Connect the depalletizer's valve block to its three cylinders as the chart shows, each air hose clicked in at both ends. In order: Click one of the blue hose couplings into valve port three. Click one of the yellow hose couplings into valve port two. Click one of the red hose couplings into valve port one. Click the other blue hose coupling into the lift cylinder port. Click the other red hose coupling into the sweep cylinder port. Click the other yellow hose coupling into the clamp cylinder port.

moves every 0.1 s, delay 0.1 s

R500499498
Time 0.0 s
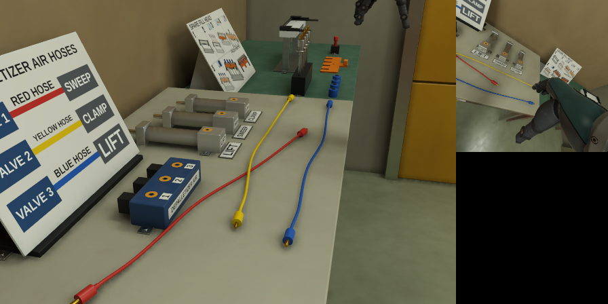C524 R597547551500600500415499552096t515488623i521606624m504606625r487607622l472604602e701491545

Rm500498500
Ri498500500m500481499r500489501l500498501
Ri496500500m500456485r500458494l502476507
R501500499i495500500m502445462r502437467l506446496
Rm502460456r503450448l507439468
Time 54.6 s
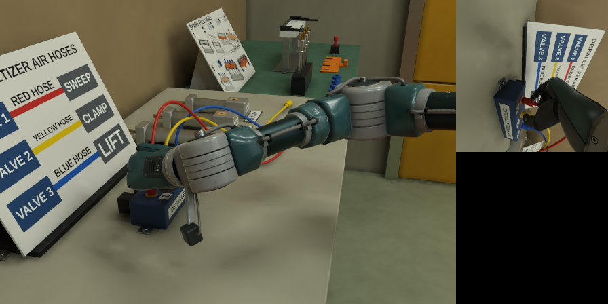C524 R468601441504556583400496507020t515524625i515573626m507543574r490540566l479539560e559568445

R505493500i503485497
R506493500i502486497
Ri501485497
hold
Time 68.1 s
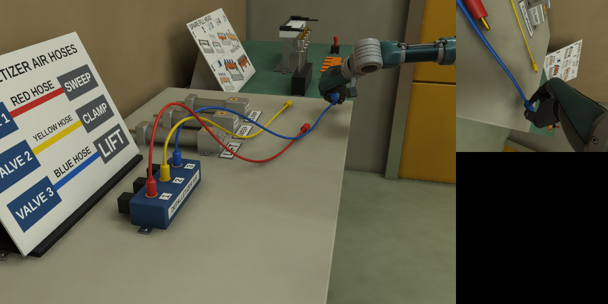C524 R581609591529579555412500547004t516533624i515560625m507543566r491540558l479540553e671563545

hold
hold
Ri502487496m500501499r499501499l500501499
hold
R499500499
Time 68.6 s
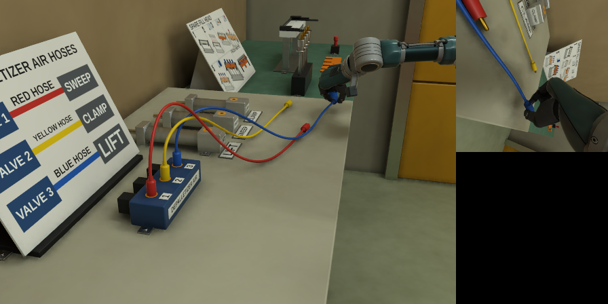C524 R581609591529579555412500547004t516533624i515561625m507544563r490541557l478541551e671563545

Rm500501499r500502499
hold
hold
hold
R499499498499500500500
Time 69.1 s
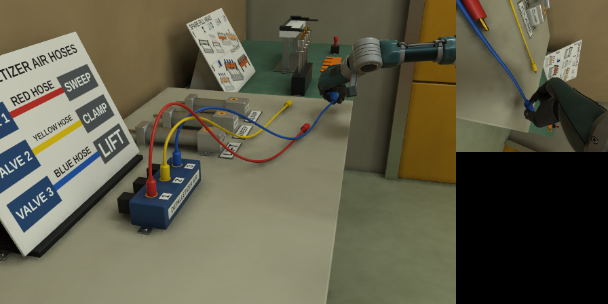C524 R581609591529579555412500547005t516534624i515561626m507545562r490543556l478541551e670563545

R491496493495500503500
R481493488491500505500e490501506
R472490483487500507500
R468489481484500508500
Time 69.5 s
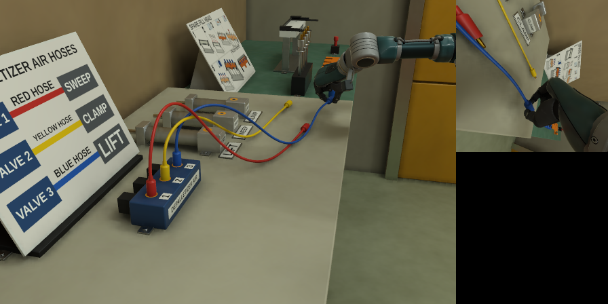C524 R574607587524586545412500547005t516534624i515561626m507545562r490543556l478541551e666562548

R466489480483500509500
R466489480483500510500t500513496i502486495
R465489479483500510500
R466489479483500509500
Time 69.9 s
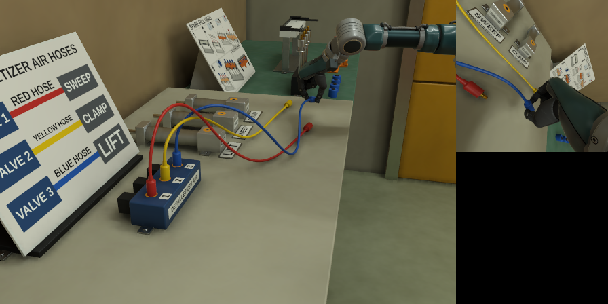C524 R558603578511597521412499547005t515533624i515561625m507545562r490543556l478541551e658558552

R466489479483500509500
R466489480483500510500
R466490480483500510500
R466491480483500510500t503515495i503485495
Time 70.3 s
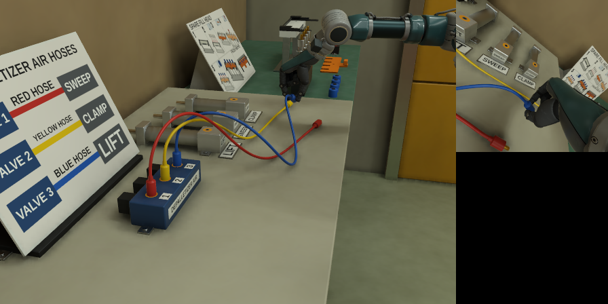C524 R543599568497600497412499547005t514533624i515561625m507545562r490543556l478541551e649554556

R466491479483500509500
R467491479483501509500
R466490480483501510500
R466491480484500510500
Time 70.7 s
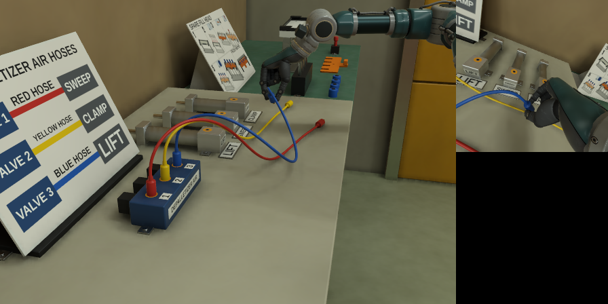C524 R527595559484595472412499547005t515533624i517561625m507545562r490543556l478541551e640549558

R466491480484500510500i501485495e477490502
R467492479483500510500t503518494i502482494e476490502
R467493480483501510500t504521492i503479492e476492501
R468497480484501509500t504524490i504477490
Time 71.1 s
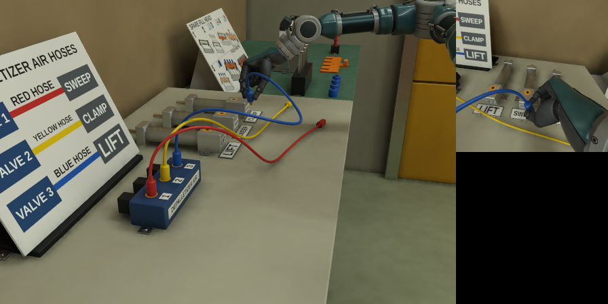C524 R512592550472582450412499547004t515533624i516560626m507545562r490543556l478541551e630545559

R468499480485500509500t504527489i504474488
R470501480485500508500t504523491i503477490
R473503482486500508500t505526489i504475488
R477503484488500507500t506529488i499472486
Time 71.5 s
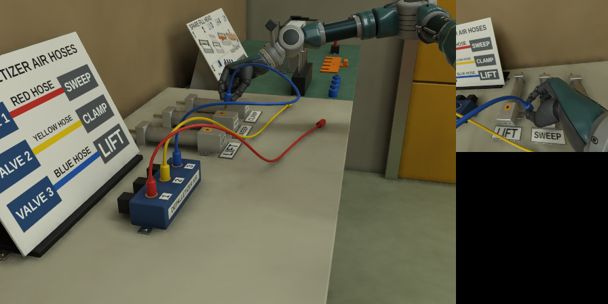C524 R498591542464565433412498547000t511536623i527558625m507545562r490543556l478541551e619547559

R482503488491501505500t511527488i495473485
R487502490493501504500t514524490i500475488l500501500
R494502493t514517494i501484494
R499502497t510514495i501489496
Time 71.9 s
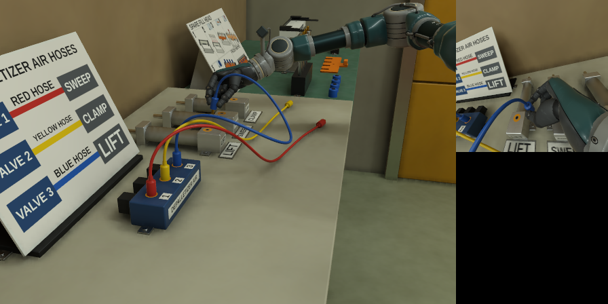C524 R492593538460556427412498547004t516533624i517560625m507545562r490543556l478542551e614551558

R501501498t505515495
Rt500514495i501488496
Rt499513496
hold
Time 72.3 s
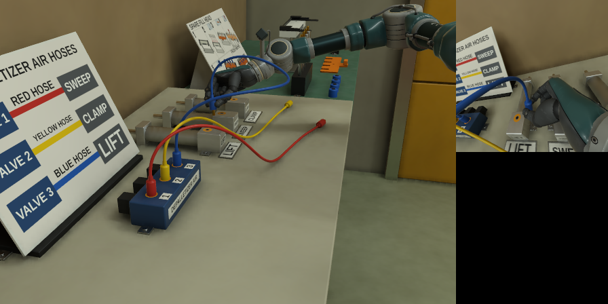C524 R492593538459556427412498548004t520534624i515561625m507545562r490543556l478542551e614551558

hold
hold
Rt499513496i502486496
R502498498
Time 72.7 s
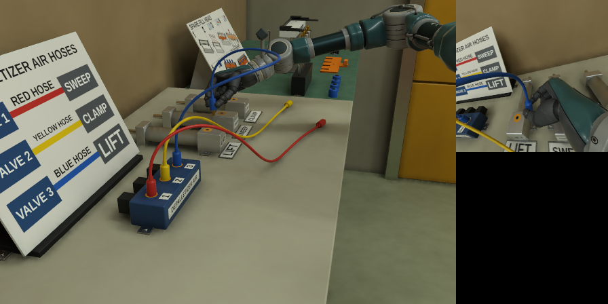C524 R492593538460556427412498548005t519534624i515561625m507545562r490543556l478542551e614551558

hold
hold
hold
hold
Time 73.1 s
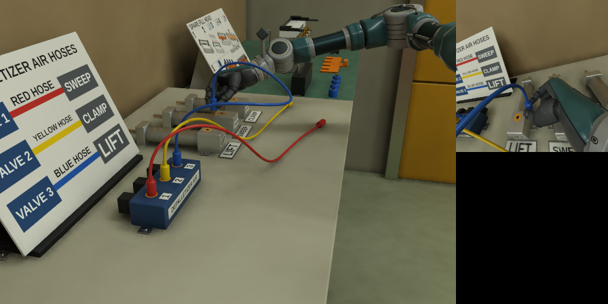C524 R492593538460556427412498548005t517533624i515561626m507545562r490543556l478542551e614551558

hold
hold
hold
Rt500513496
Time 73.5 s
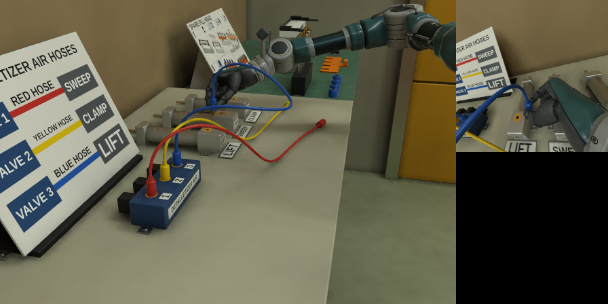C524 R492593538460556427412498548005t517533624i515561626m507545562r490543556l478542551e614551558

hold
hold
hold
hold
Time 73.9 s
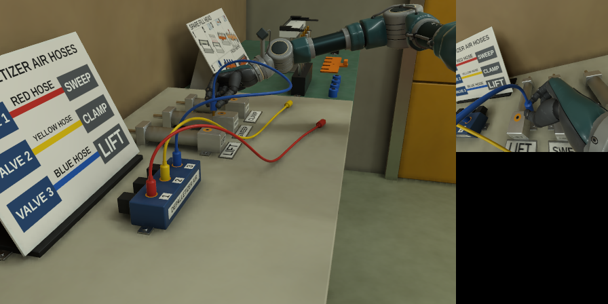C524 R492593538460556427412498548005t516533624i515561626m507545562r490543556l478542551e614551558

hold
hold
hold
hold
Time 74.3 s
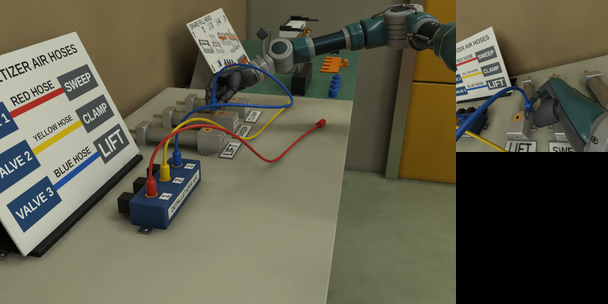C524 R492593538460556427412498548005t516533624i515561626m507545562r490543556l478542551e614551558

hold
R498501489503500499500
R495503479506500498500
R492502474508500497500t501515495i503484494
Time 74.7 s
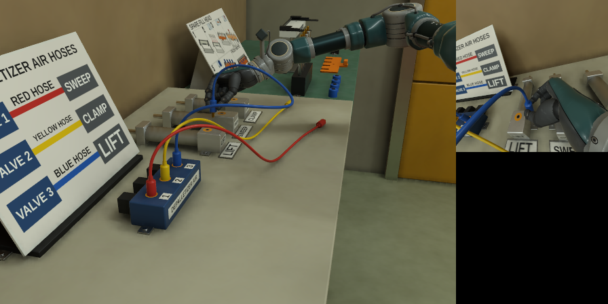C524 R491594534460559430412497547005t516533624i515561626m507545562r490543556l478542551e612549558

R493502475508500497500t500513496i502486495
R495502478507500497500
R496503482506500498500t501513496
R498503489
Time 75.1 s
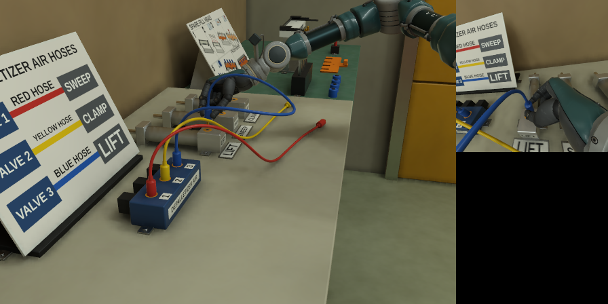C524 R488596526463567436412496547005t515533624i515561625m507545562r490543556l478542551e605538555

R500504494501500499500e498504500
R502504498
R502503499
hold
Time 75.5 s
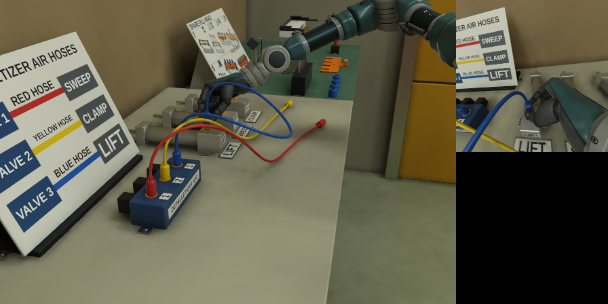C524 R488597525463568436412496547005t515533624i515560625m507545562r490543556l478542551e604539555

R501501498
Rt503517494i503484494
Rt503520493i503481493
Rt503523491i504478491
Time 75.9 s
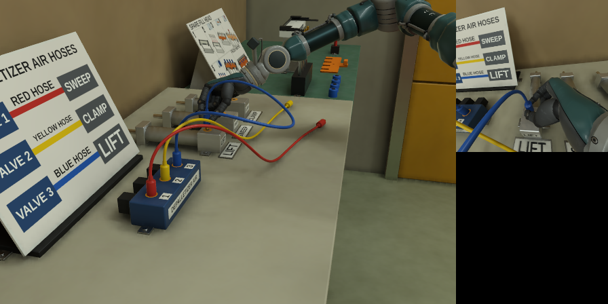C524 R488598525463568436412496547004t515533624i515560625m507545562r490543556l478542551e604539555

Rt503525490i504476490
Rt503526489i505474488
Rt503525490i503475489
Rt504520493i500479491
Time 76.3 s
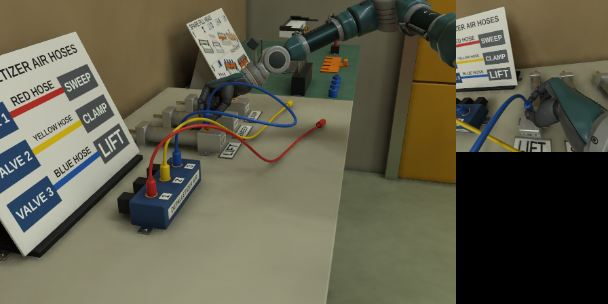C524 R488598525463568436412496547004t514534624i517560625m507545562r490543556l478542551e604539555

Rt506521492i503478491
Rt506525490i504476489
Rt504518494i500482493
Rt504519493
